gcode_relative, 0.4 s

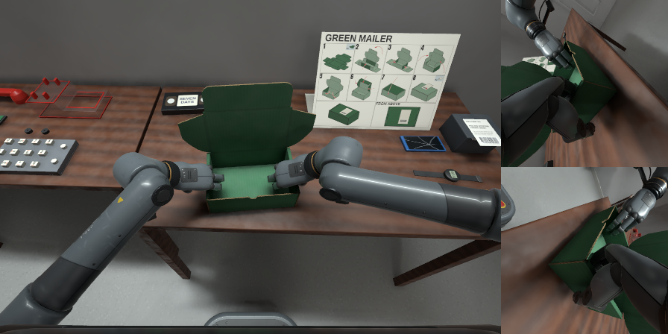R 504 -108 33, 44 -8 -90, -7 99 -12, 33, tips 17 21 124, 26 70 124, 6 70 124, -13 40 65. L 482 133 45, 43 5 -90, -13 99 -1, 39, tips 16 -25 123, 27 -82 124, 6 -78 124, -13 -39 64. Base. Head 0 54. Camera 121 1 638, 58 0 -81, 0 -100 0

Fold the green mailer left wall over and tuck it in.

T1 G91 G1 X1.1 Y-5.4 Z39.9 A5.8 B3.6 C-0.8 S31.6
T1 M100 (ring) 0.4 1.8 0.2
T2 G91 G1 X0.2 Y-9.2 Z48.3 A0.1 B4.8 C0.6 S34.4
T2 M100 (index) -0.4 5.1 0.0
T2 M100 (middle) 0.0 3.9 0.0
T2 M100 (ring) 0.1 0.3 -2.0
M100 (base) 0.2 0.0 -0.1
